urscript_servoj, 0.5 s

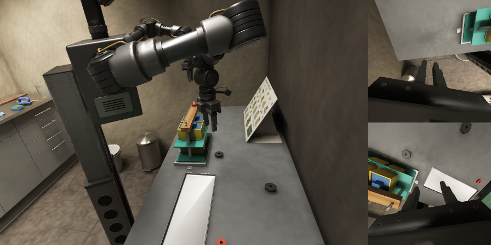R joints 104 21 -115 129 -66 -2 6, 395 -157 1068, 0 0 -100, 15 -99 0, 52. L joints 114 52 -124 100 -73 12 -94, 507 430 1117, 0 0 -100, -76 -65 0, 16. Torso joints 888. Base. Camera 113 -900 1486, 20 87 -44, 95 -28 -13
servoj([1.8129, 0.3689, -2.0077, 2.2600, -1.1563, -0.0423, 0.1101]) # right
rq_move(135) # right
servoj([1.9973, 0.9107, -2.1727, 1.7408, -1.2748, 0.2113, -1.6461]) # left
rq_move(217) # left
set_torso([0.888])
set_base([0.000, 0.000, 0.0000])

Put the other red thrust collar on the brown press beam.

servoj([1.6814, 0.6771, -2.1615, 2.3616, -1.1231, -0.2987, -0.2415]) # right
servoj([1.9926, 0.9118, -2.1737, 1.7412, -1.2705, 0.2071, -1.6461]) # left
set_torso([0.890])
set_base([0.000, 0.000, -0.0001])
